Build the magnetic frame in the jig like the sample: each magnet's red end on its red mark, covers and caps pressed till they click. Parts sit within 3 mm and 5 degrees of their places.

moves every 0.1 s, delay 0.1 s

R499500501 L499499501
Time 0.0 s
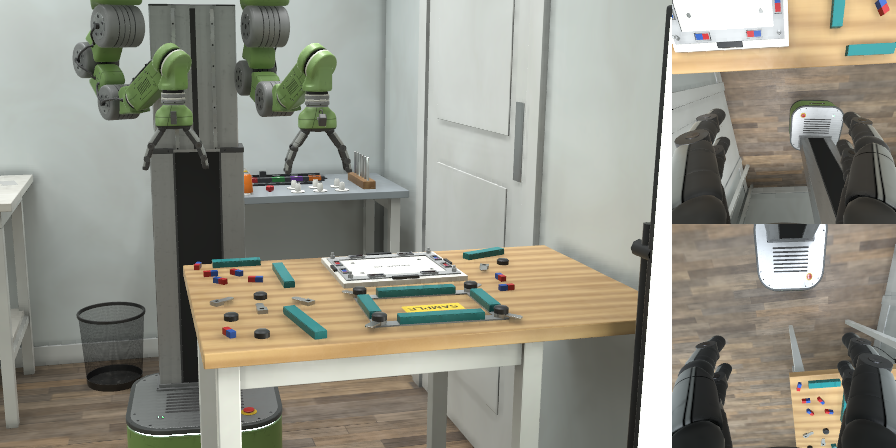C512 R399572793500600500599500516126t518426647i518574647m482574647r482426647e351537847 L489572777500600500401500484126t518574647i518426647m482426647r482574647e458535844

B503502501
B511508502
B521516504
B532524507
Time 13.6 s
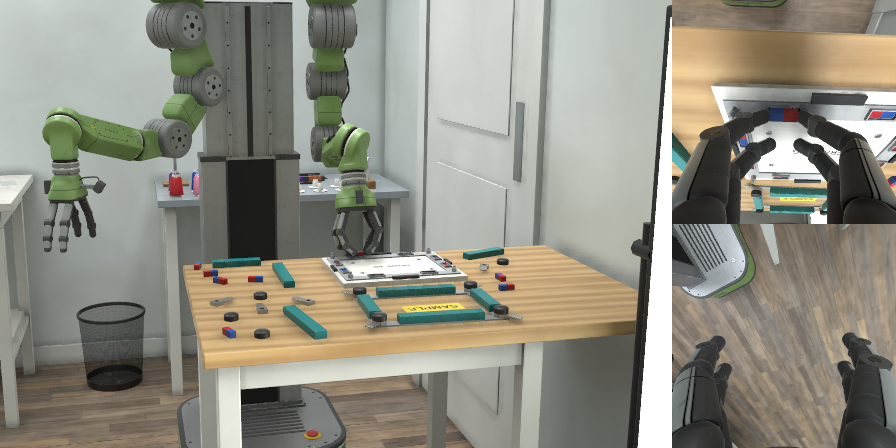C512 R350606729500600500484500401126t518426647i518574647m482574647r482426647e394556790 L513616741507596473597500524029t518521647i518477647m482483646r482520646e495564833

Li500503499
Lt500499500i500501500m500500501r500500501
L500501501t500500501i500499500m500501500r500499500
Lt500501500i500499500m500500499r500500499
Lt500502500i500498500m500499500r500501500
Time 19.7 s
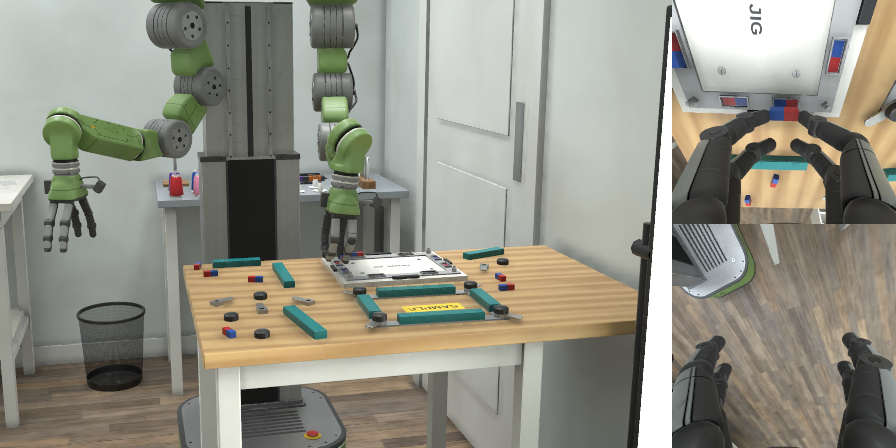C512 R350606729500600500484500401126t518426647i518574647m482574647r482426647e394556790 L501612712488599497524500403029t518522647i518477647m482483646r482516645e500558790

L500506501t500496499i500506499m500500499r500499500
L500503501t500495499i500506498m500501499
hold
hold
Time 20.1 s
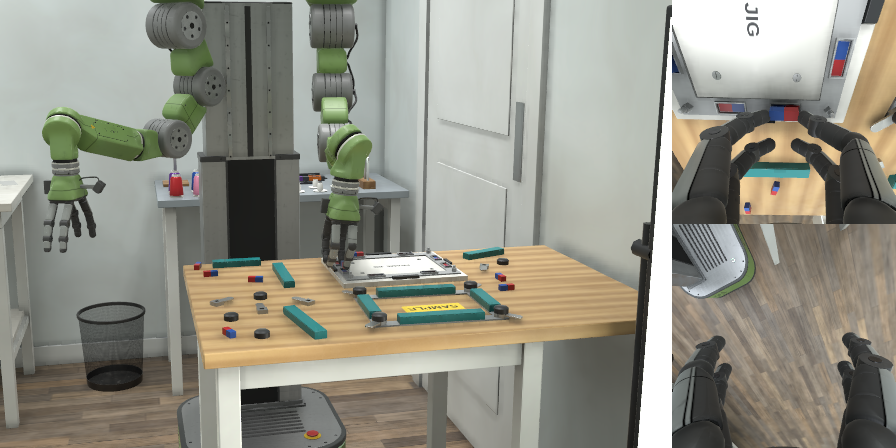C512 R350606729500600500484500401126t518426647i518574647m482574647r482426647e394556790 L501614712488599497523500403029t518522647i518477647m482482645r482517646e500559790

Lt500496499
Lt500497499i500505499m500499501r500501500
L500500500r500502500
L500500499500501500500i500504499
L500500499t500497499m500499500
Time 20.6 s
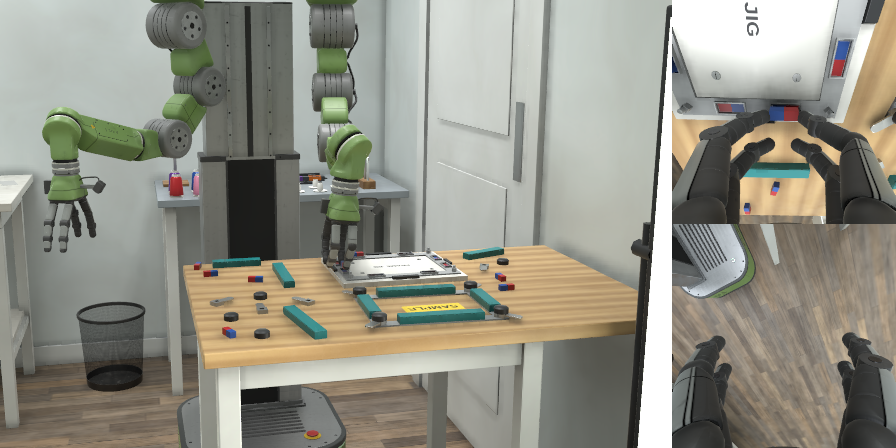C512 R350606729500600500484500401126t518426647i518574647m482574647r482426647e394556790 L501615712488599497523500403029t518522647i518477647m482482646r482517646e500559790

L500500500i500505499
Lt500496499i500506499m500501500r500499500
Li500507498m500502499r500498499
hold
hold
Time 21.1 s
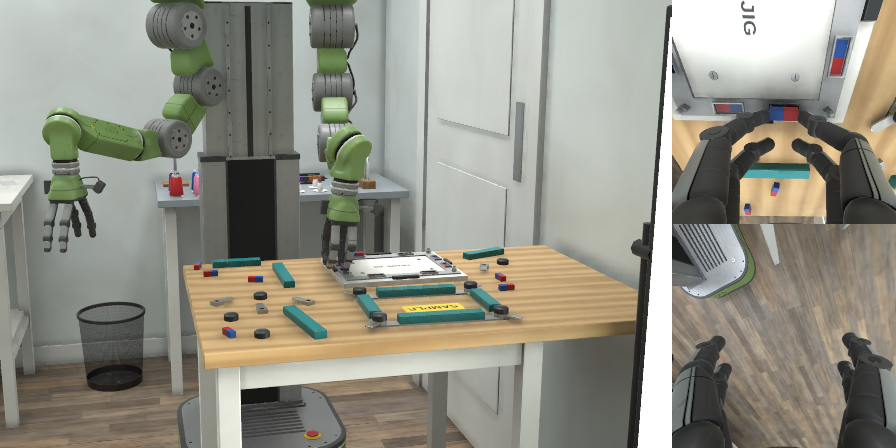C512 R350606729500600500484500401126t518426647i518574647m482574647r482426647e394556790 L500615711488599497523500403029t518522647i518477647m482481646r482517646e500558790

L500500500t500495499r500499500
L500502500
L500502500
L501502501
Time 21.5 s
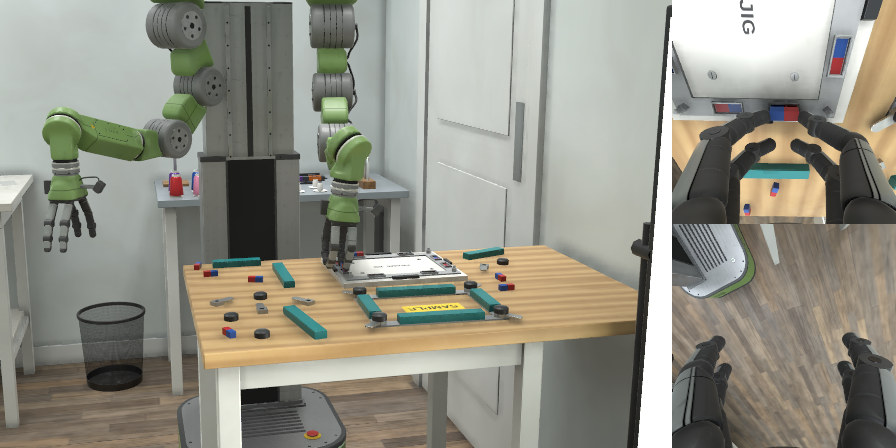C512 R350606729500600500484500401126t518426647i518574647m482574647r482426647e394556790 L500615711488599497523500403028t518522647i518478647m482483645r482516645e500559790

L501502501t500496499i500505499m500499501r500501501
Lt500497499i500504499m500498501r500502501
Li500504499r500503501
L500500501t500498499i500503499m500498500
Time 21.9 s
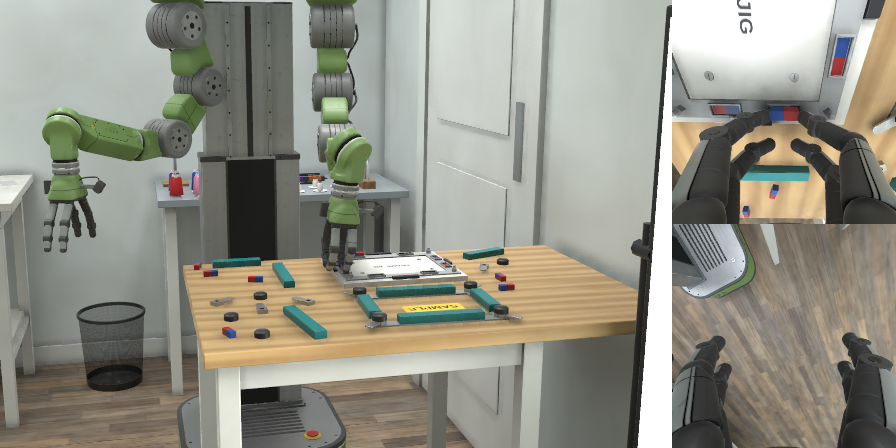C512 R350606729500600500484500401126t518426647i518574647m482574647r482426647e394556790 L500616711488599497523500403028t518522647i518477647m482483645r482516645e500559789

hold
hold
hold
L501500502t500499500i500501500
Lt500501500i500499500
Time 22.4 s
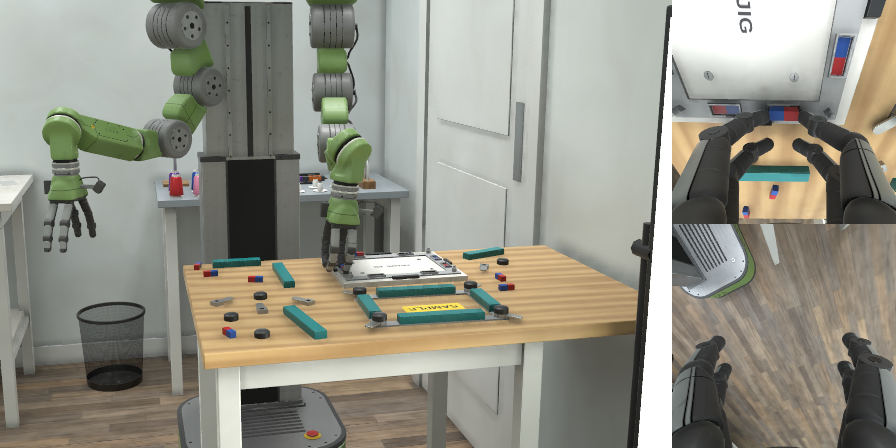C512 R350606729500600500484500401126t518426647i518574647m482574647r482426647e394556790 L500616711488599497523500403029t518522647i518477647m482480646r482518646e500559789

L500500501t500502500m500499500r500501500
L500496500t500502500i500498500m500498500r500503500
L500492501t500503500i500497500m500497500
L500488501t500505500i500494500m500494500r500508500
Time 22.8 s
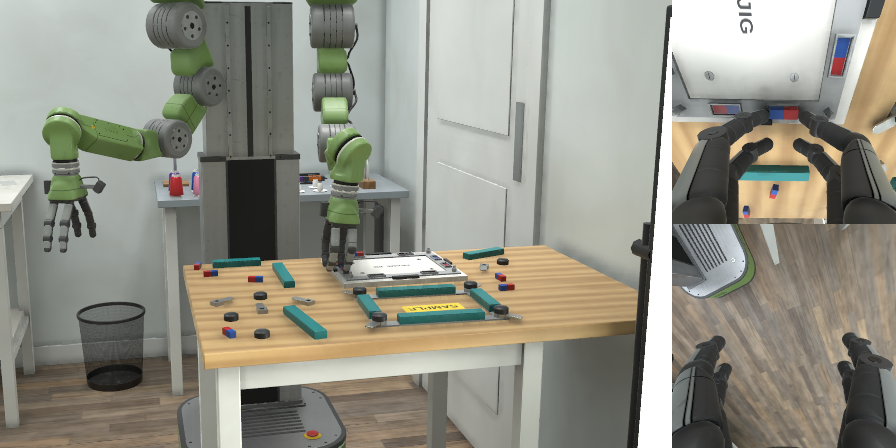C512 R350606729500600500484500401126t518426647i518574647m482574647r482426647e394556790 L500616711488599497523500403033t518524647i518475647m482479646r482520646e500559789

L497485501500498500500t500507500i500494500m500492501r500510501
L488484501500492500500t500505500i500496500m500493501
L476486502500485500500m500495501
L460491503500474501500m500497500r500502500
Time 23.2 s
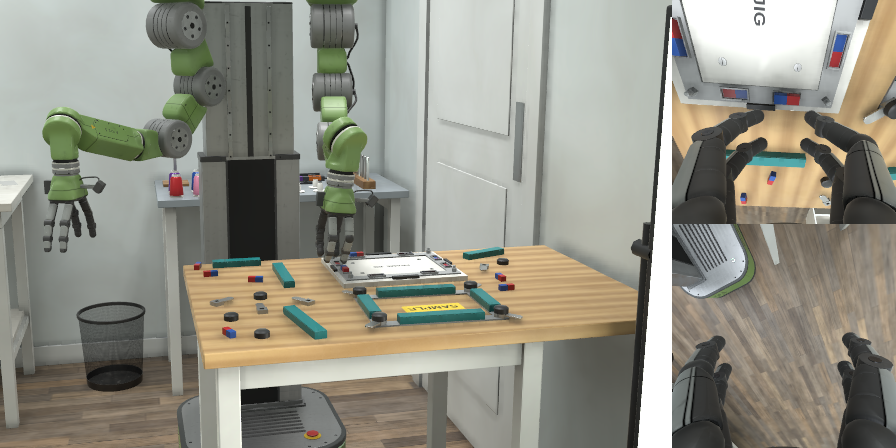C512 R350606729500600500484500401126t518426647i518574647m482574647r482426647e394556790 L497610711489599496531500405045t518531647i518469647m482472647r482529647e500557790

L446495503500465501500
L439498503500460500500
L436499503500458500500
L436499503500457501500
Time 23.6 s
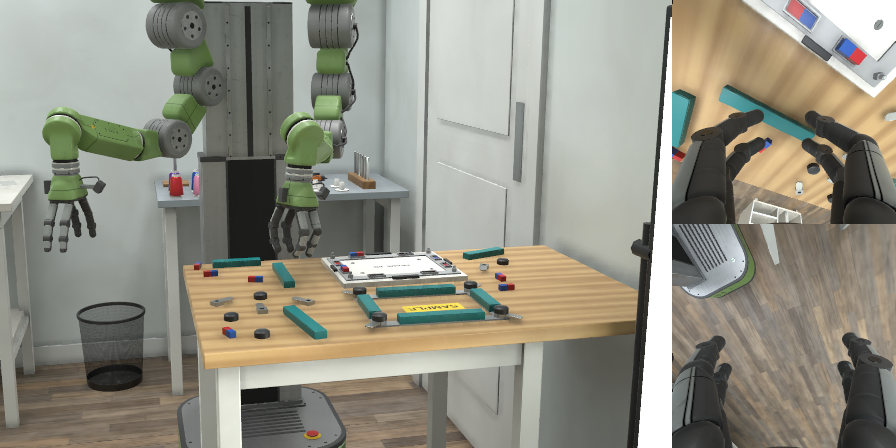C512 R350606729500600500484500401126t518426647i518574647m482574647r482426647e394556790 L477608712492599491568499427046t518531647i518469647m482470647r482530647e493557793

L436500503500457501500
L437501502500458501500
L439504503499459501500
L449508503499465501500
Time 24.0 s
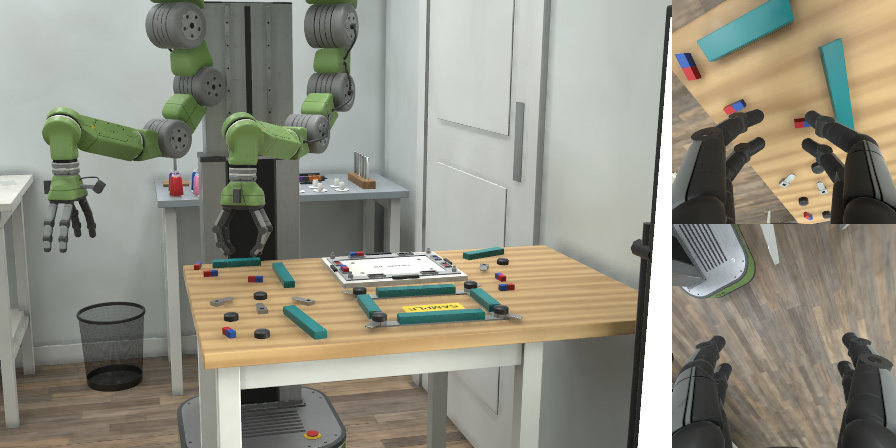C512 R349606729500600500484500401126t518426647i518574647m482574647r482426647e394556790 L446609712500599488599499489046t518531647i518469647m482470647r482530647e482553790

L461512503500473501500
L478514501500484501500
L491515501500493501500
L498512501
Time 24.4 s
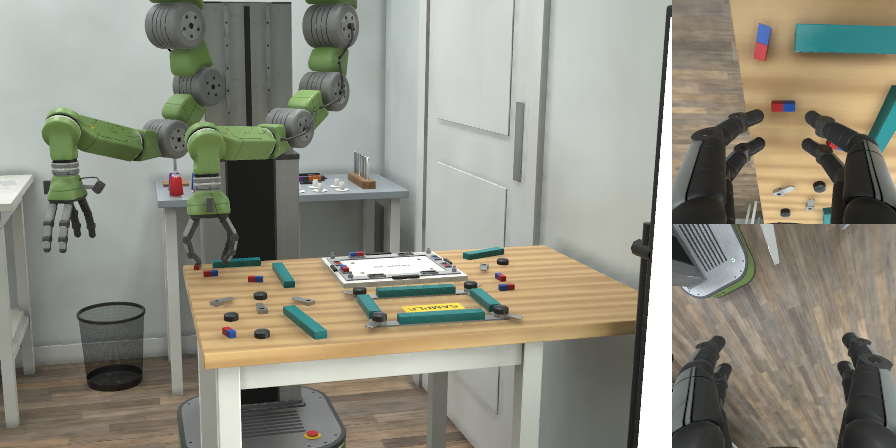C512 R349607729500600500484500401126t518426647i518574647m482574647r482426647e394556790 L431614713504599489597499523046t518531647i518469647m482470647r482530647e472549785

L501508501
L501503501499500501500
hold
hold
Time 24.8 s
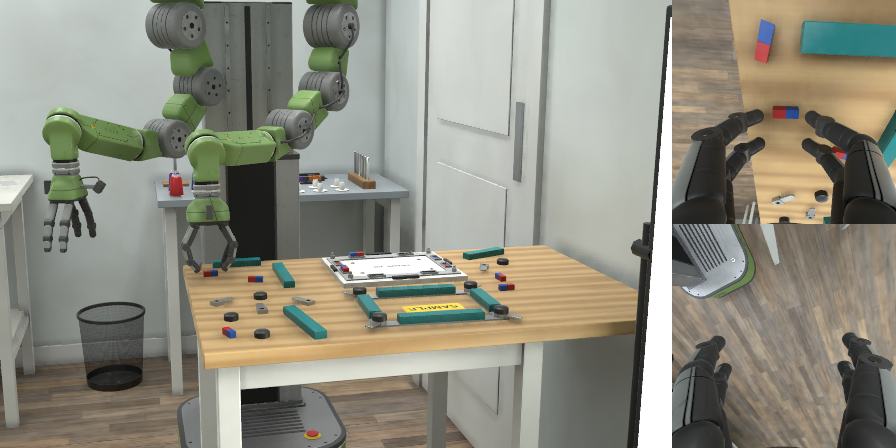C512 R350606729500600500484500401126t518426647i518574647m482574647r482426647e394556791 L431617713503599488597500524046t518531647i518469647m482470647r482530647e472549784

hold
L502501501t500499500i500501500
L502503501
L501505501
L501506501
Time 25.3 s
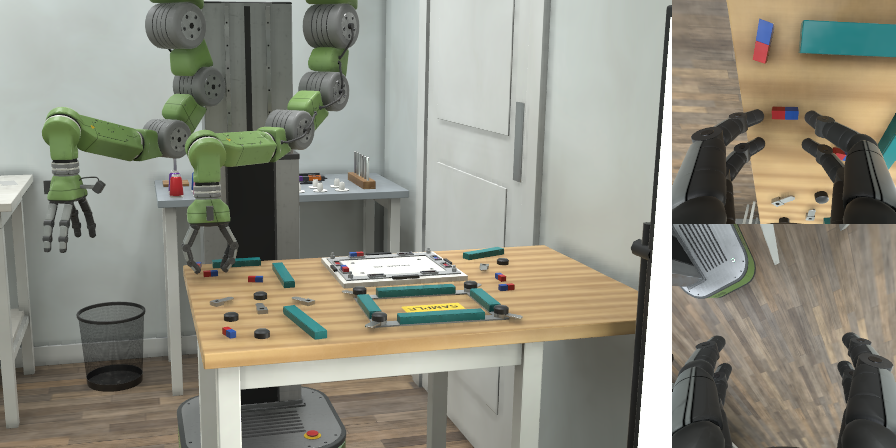C512 R349606729500600500484500401126t518426647i518574647m482574647r482426647e394556790 L431618713503599488597500524045t518530647i518470647m482470647r482530647e472550785

L501505501
hold
L500501501
hold
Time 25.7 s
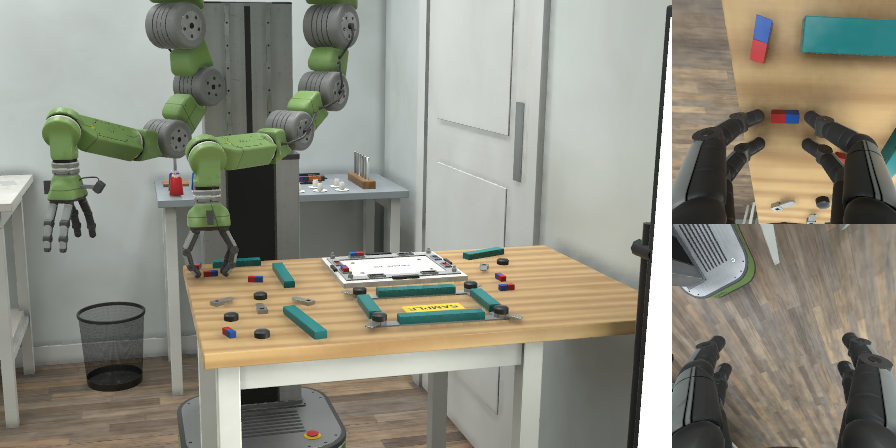C512 R349606729500600500484500401126t518426647i518574647m482574647r482426647e394556790 L431620713503599488597500524044t518530647i518470647m482470647r482530647e472550784

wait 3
Li500499500
hold
hold
L502501501t500494500i500505500m500505500r500494500
L503502500m500510500
Lt500494500m500505500
L502503500t500494500i500505500m500505500r500494500
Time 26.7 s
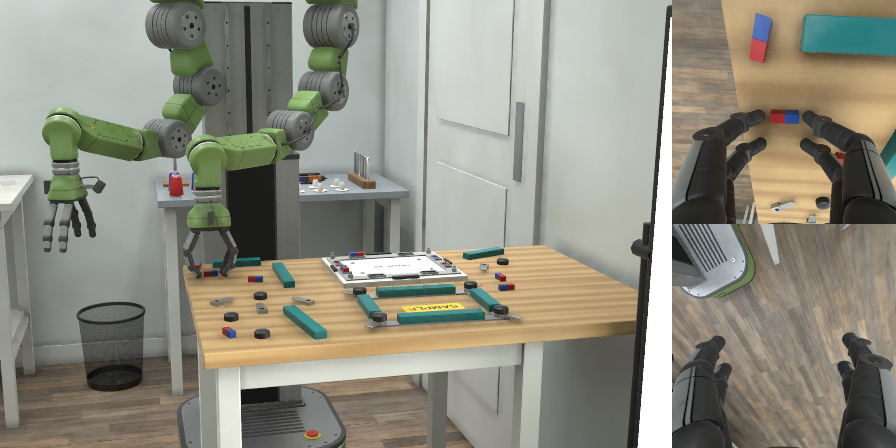C512 R349606729500600500484500401126t518426647i518574647m482574647r482426647e394556790 L431621713503599488597500524041t518528647i518471647m482471647r482528647e472550784

Li500505500m500503500
Li500505500
Lt500495499i500505499m500505499r500495499
L500502501t500490497i500511497m500511497r500489496
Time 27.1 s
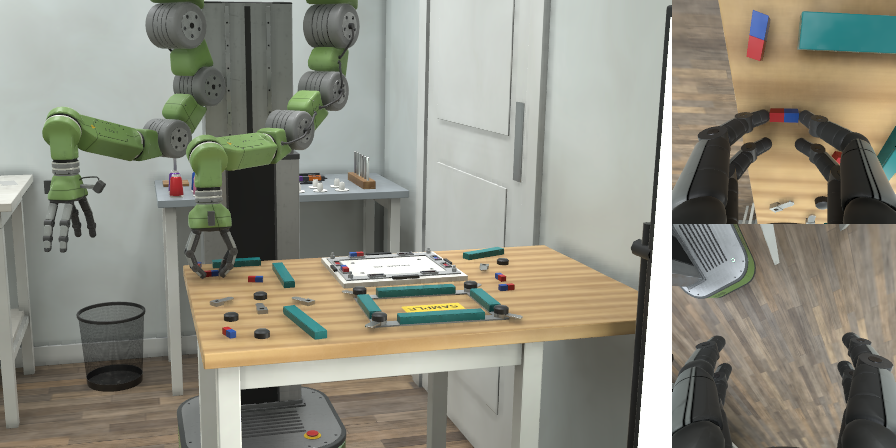C512 R350606729500600500484500401126t518426647i518574647m482574647r482426647e394556790 L432621712503599489597500524032t519523647i518476647m482478647r482522647e472550784

L500499501t500487496i500515495m500514495r500486495
L500494501t500490496i500513496m500510496r500490496
L503485502499502500500t500492497i500511497m500503499r500497499
L509479504499506500500t500495499i500507498m500495502r500504502
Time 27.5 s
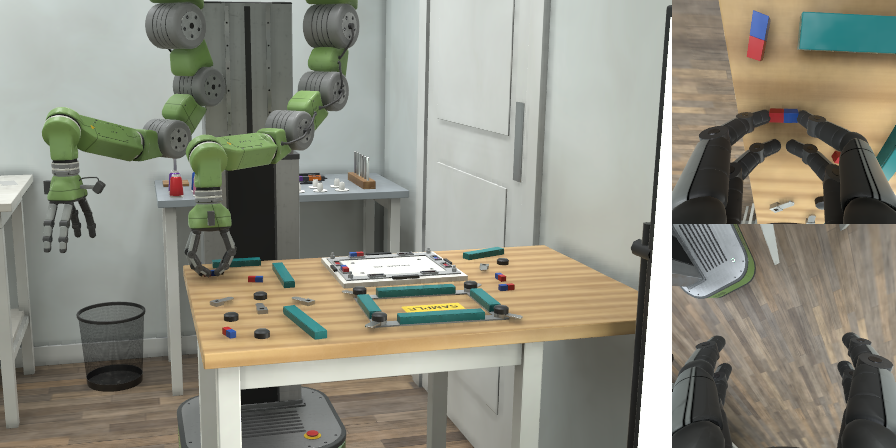C512 R349607729500600500484500401126t518426647i518574647m482574647r482426647e394556790 L432621712503599489597500524027t519521647i518478646m482489643r482510643e472550784

L523478507500515500500t500496499i500505499m500493503r500507503
L536479509500524500500t500496499e523511517
L547483511500531500500t500497499i500504499m500495501r500505501e527514521
L553489513500536500500i500503499m500497501r500503501e528513522
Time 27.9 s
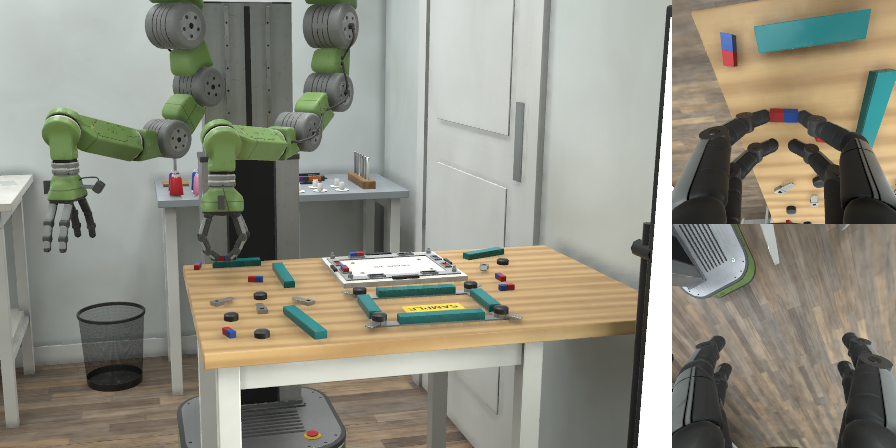C512 R349606729500600500484500401126t518426647i518574647m482574647r482426647e394556790 L440611715500599487600500503028t519521647i518477647m482486645r482514645e478552790

L556494514501539500500m500497501r500503501e526510522
L556498514501539499500i500504499r500501500e523509520
Re500500500 L556500514500539499500i500506499m500501500r500499500e520509518
L556500514500538499500t500496499
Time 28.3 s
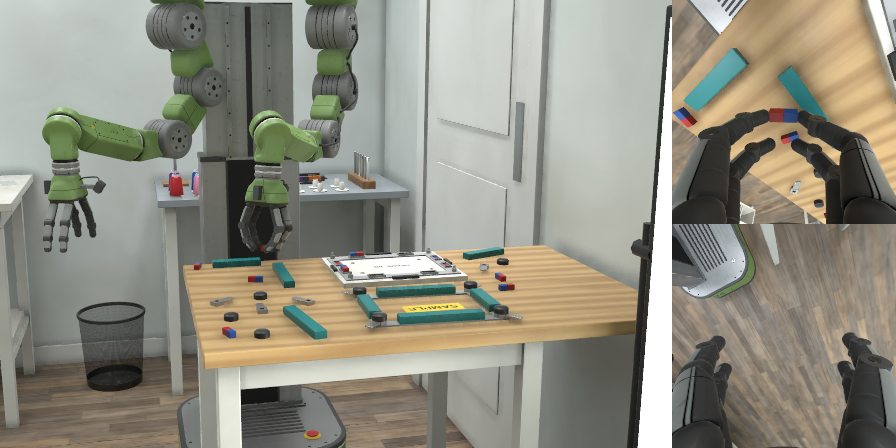C512 R350606729500600500484500401126t518426647i518574647m482574647r482426647e394556790 L460608720494599489590501456029t519521647i518476647m482482646r482517646e490557800

L556501514500538499500i500507498m500502499
L553502513500537499500i500506499
L545505511500531500500t500497499i500505499m500499500
L534509509500524499500i500504499r500501500
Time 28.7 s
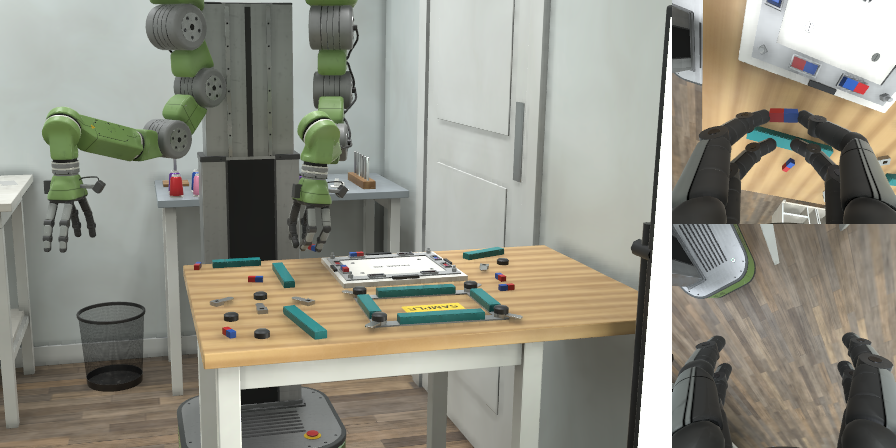C512 R349606729500600500484500401126t518426647i518574647m482574647r482426647e394556790 L484608725489599493552500415028t519521647i518477647m482484645r482516646e496560806

L521511506500515499500i500503499m500498501r500502500
L509511503500506499500t500498500m500498501
L503509501i500504499
L500506500t500497499i500506498m500501500r500499500
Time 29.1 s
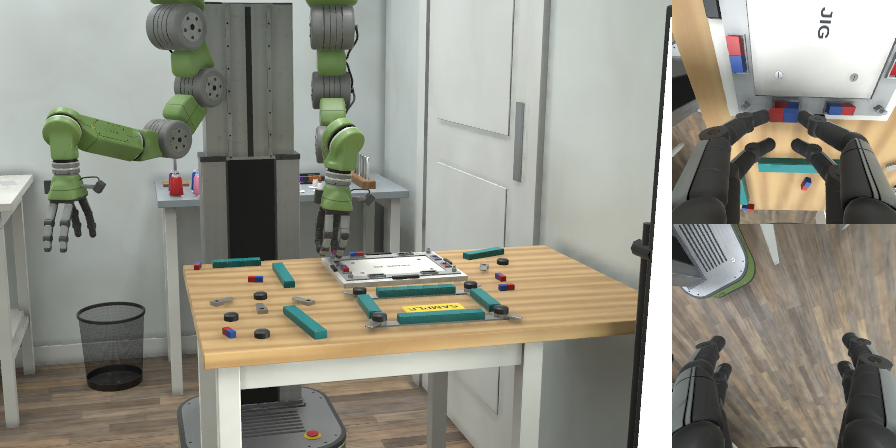C512 R350606729500600500484500401126t518426647i518574647m482574647r482426647e394556790 L497613729488599497524500403029t519521647i518477647m482482646r482517646e498562807

L500503501500500500500i500505499
Lt500497499i500504499m500501500r500499500
Lm500499500r500501500
L500499501m500499500
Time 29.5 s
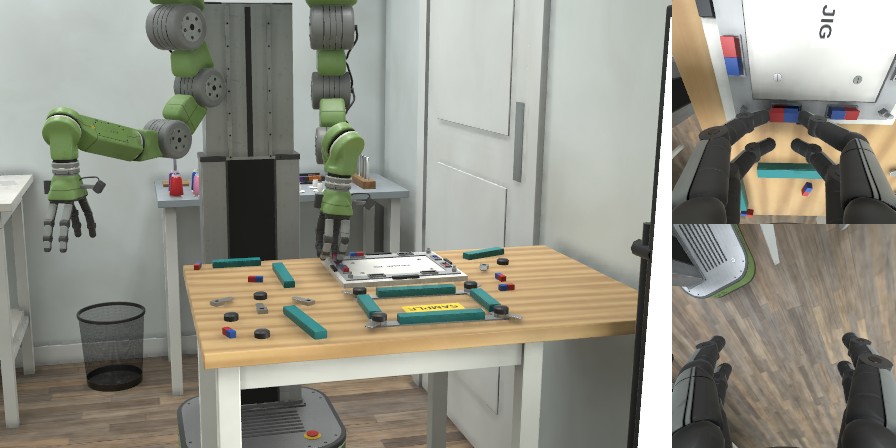C512 R350606729500600500484500401126t518426647i518574647m482574647r482426647e394556790 L497615728488599497523500403029t519522647i518477647m482483646r482516646e498562807

Li500503499
Li500504499
Lt500496499i500506499m500501500r500499500
L499499500i500507498m500502499r500498499
hold
Li500505499r500499500
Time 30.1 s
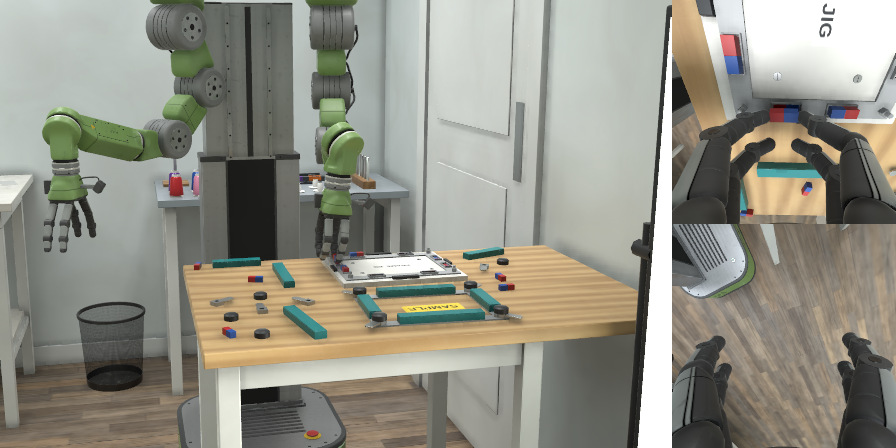C512 R350606729500600500484500401126t518426647i518574647m482574647r482426647e394556790 L496615728488599497523500403029t519522647i518477647m482483646r482516645e498562806

hold
hold
L502500501500501500500
L503500501t500497499m500499500
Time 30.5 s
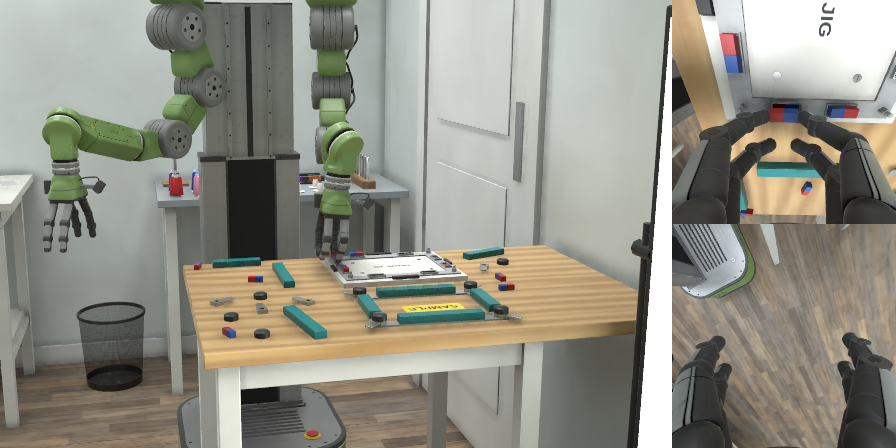C512 R350606729500600500484500401126t518426647i518574647m482574647r482426647e394556790 L496615728488599497523500403029t519522647i518477647m482484645r482516645e498562806

L502500500i500504499m500499501r500501501
L501501500i500503499m500498501
Lr500502500
Lt500498499r500501500
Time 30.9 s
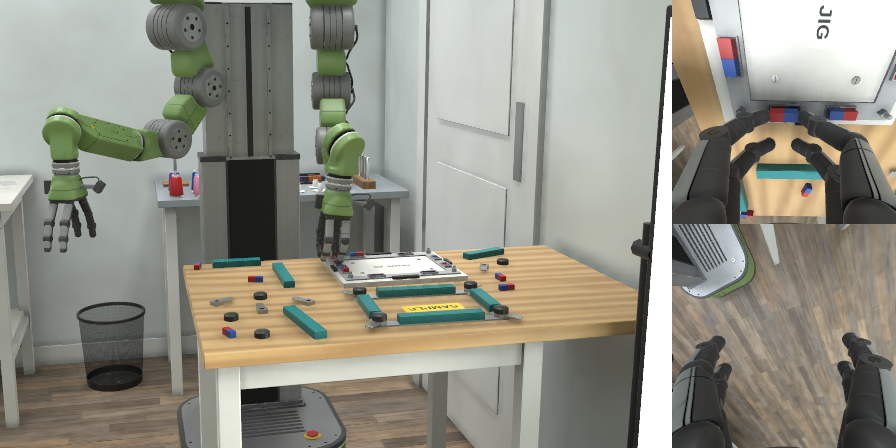C512 R350606729500600500484500401126t518426647i518574647m482574647r482426647e394556790 L497615728488599497523500403029t519522647i518477647m482482646r482517646e498562806

Li500503499m500499500r500501500
Li500504499
Lt500495499i500507498m500503499r500497499
L500500501500501500500
L500501500
L500502500t500496499
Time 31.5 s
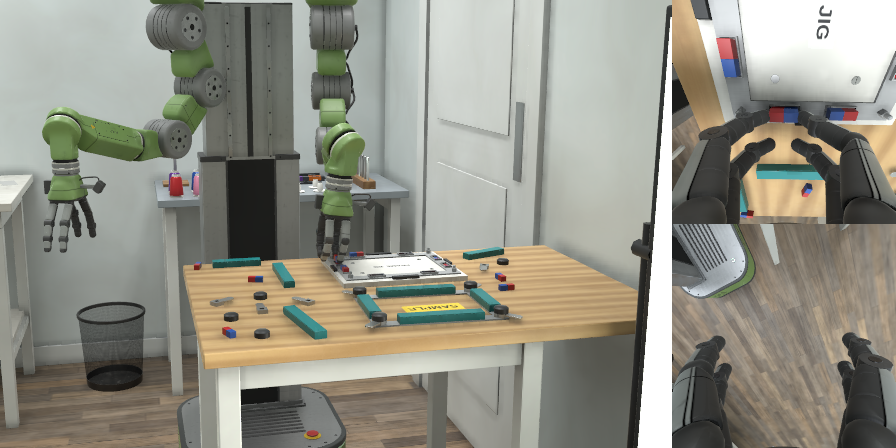C512 R350606729500600500484500401126t518426647i518574647m482574647r482426647e394556790 L497615728488599497522500402028t519521647i518477646m482483645r482516645e498562806

L501502501
L501502501i500506499
L500501501t500497499i500505499m500499500r500501500
Li500504500m500498501r500502501
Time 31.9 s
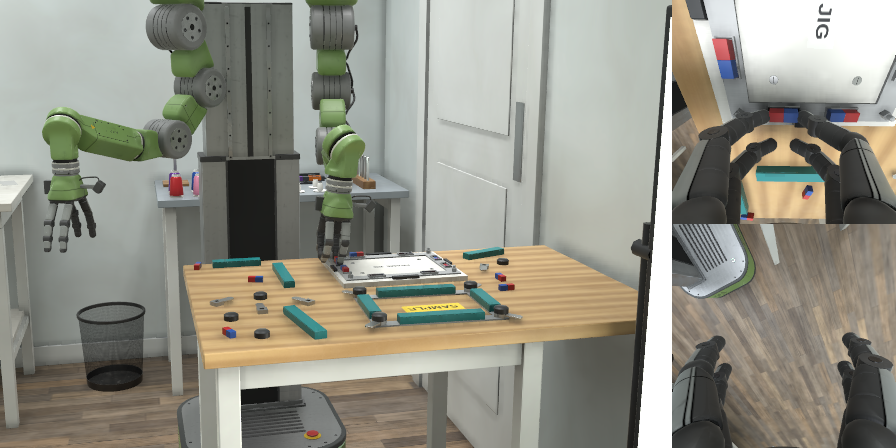C512 R350606729500600500484500401126t518426647i518574647m482574647r482426647e394556790 L497616728488599498522500402028t519521647i518477646m482484645r482515645e499562806

Lt500498500i500503499m500497501r500503501
hold
Li500503499
Lt500498499i500502499
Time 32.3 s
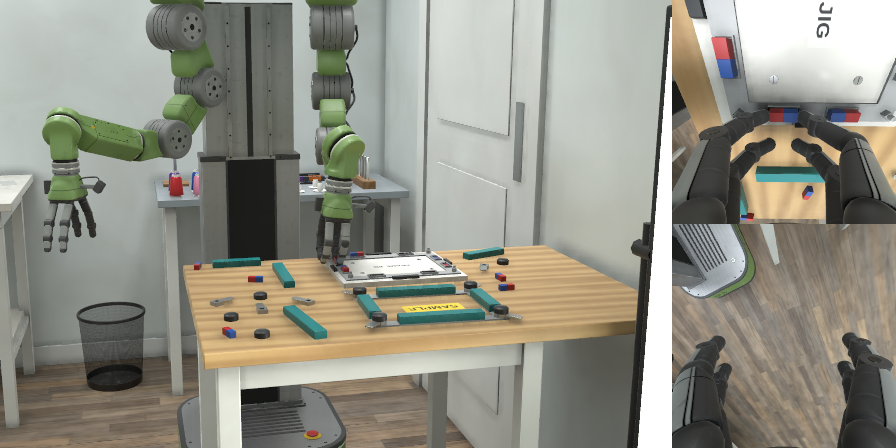C512 R350606729500600500484500401126t518426647i518574647m482574647r482426647e394556790 L497616728488599498522500402029t519522647i518477647m482482646r482517646e498562806

L500500501t500499500i500501500
Lt500501500i500499500
L501500501t500502500i500499500m500499500r500501500
Lt500502500i500498500m500498500r500502500
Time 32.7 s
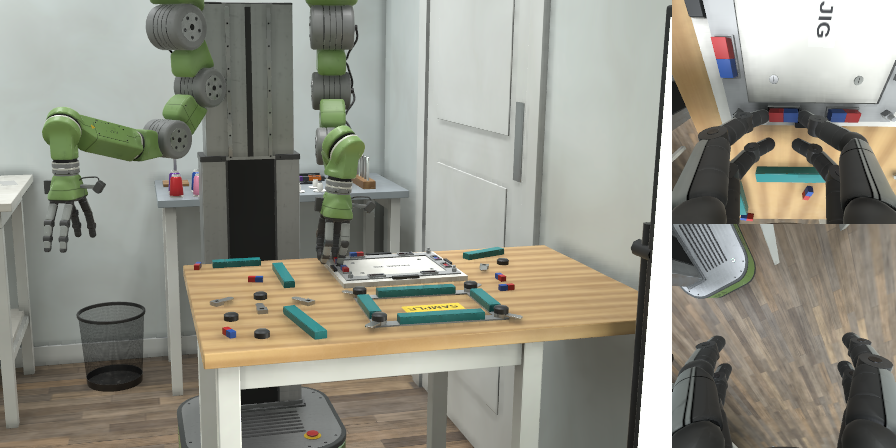C512 R350606729500600500484500401126t518426647i518574647m482574647r482426647e394556790 L497617728488599497522500402030t519522647i518476647m482482646r482518646e498562806

L500497501t500503500i500497500m500497500r500503500
L500493501t500505500i500494500m500493500r500508500
L500489501t500508499i500491500m500488500r500512500
L498486502i500494500
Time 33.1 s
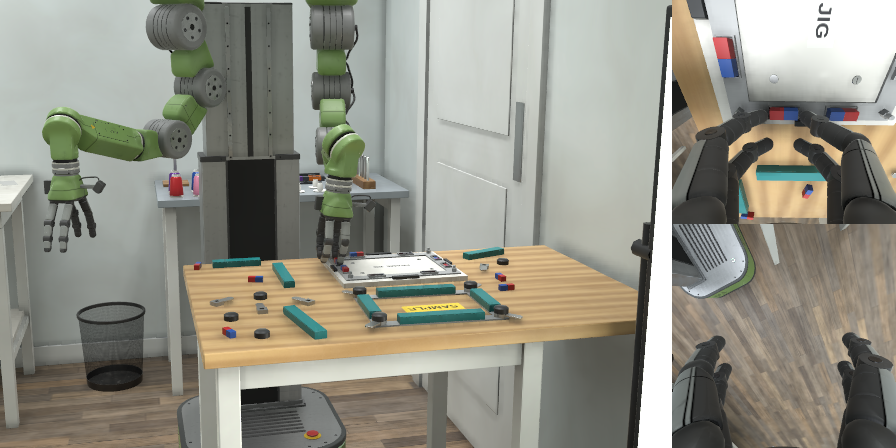C512 R350606729500600500484500401126t518426647i518574647m482574647r482426647e394556790 L497615728488599497522500402037t519526647i518473647m482479646r482521646e498562806

L488485503500500499500i500498500
L476487506r500503501
L459491510501500498500
L445495513501500497500r500501500
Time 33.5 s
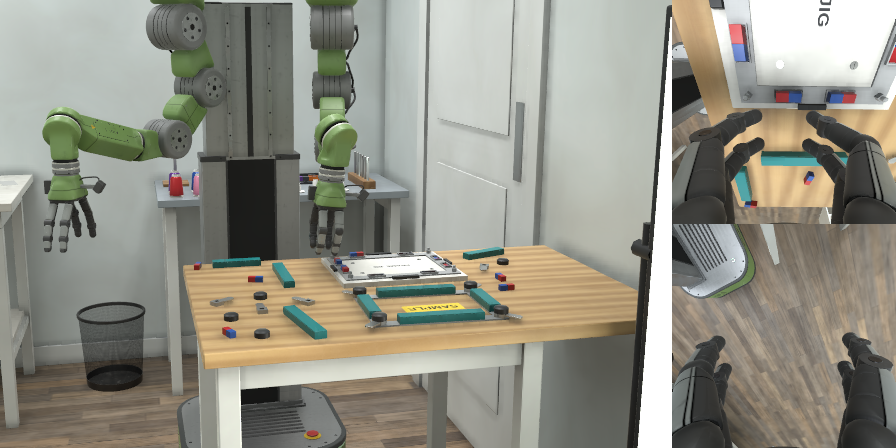C512 R350606729500600500484500401126t518426647i518574647m482574647r482426647e394556790 L492610729489599497522500402048t519532646i518468647m482469646r482531646e497561806

L438498514501500496500
L436500515501500497500
L436501514501500497500
L438504514501499497500
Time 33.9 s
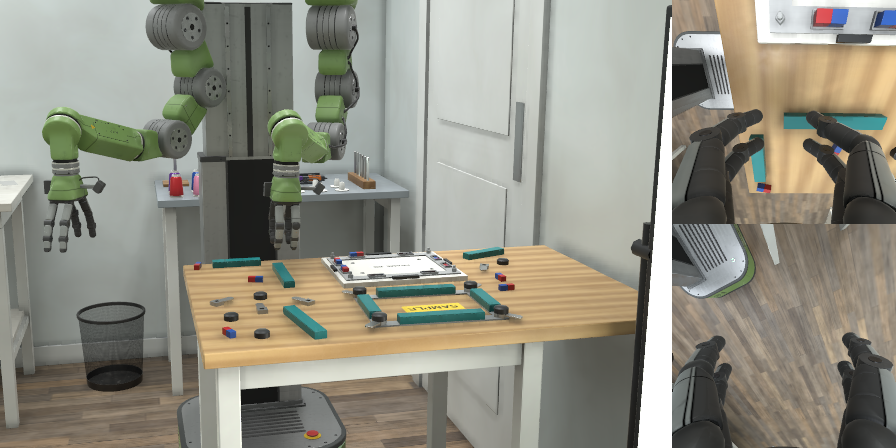C512 R349606729500600500484500401126t518426647i518574647m482574647r482426647e394556790 L467608734495600499522500402048t519532646i518468647m482468646r482532646e492559808

L447508513501499498500
L460512510501500499500
L476514506
L490513503500500500500
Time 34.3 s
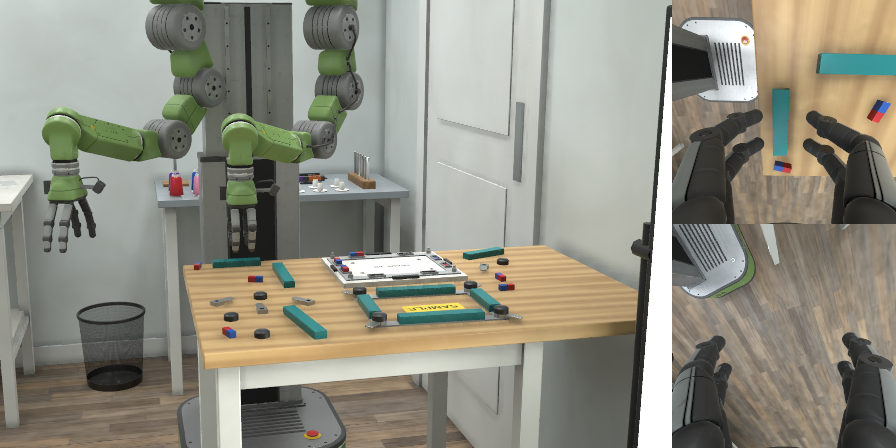C512 R349606729500600500484500401126t518426647i518574647m482574647r482426647e394556790 L444612739500600500523500403048t519532646i518468647m482468646r482532646e485558804

L499511502
L501507501
L501504501
hold
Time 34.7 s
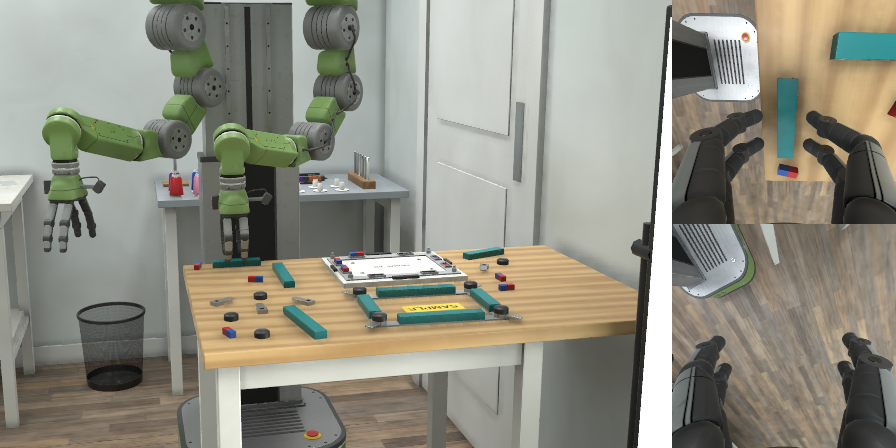C512 R350606729500600500484500401126t518426647i518574647m482574647r482426647e394556790 L441617740500600500523500403048t519532646i518468647m482468646r482532646e484559804

hold
hold
L503505500t500498500i500503499m500502500r500498500
L504510500t500492500i500509499m500508500r500492500
